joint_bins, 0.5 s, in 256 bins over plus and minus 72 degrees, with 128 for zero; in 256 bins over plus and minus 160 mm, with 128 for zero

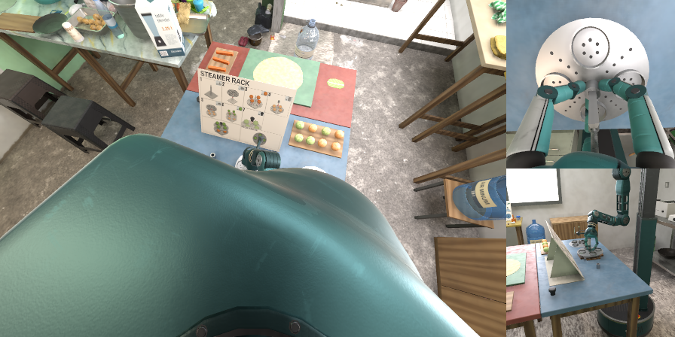R joints -33 -10 122 28 -80 136, 295 196 51, 4 1 -100, -19 -98 -2, 21, tips 0 -18 152, 20 12 152, -13 8 152. Torso joints 725. Base. Head 37 70. Camera 73 33 793, 28 21 -94, 61 -80 0

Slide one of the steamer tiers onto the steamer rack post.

128 128 128 128 128 128 64 128 121 128 132 131 128 120 133 128 128 128 128 128 128 128
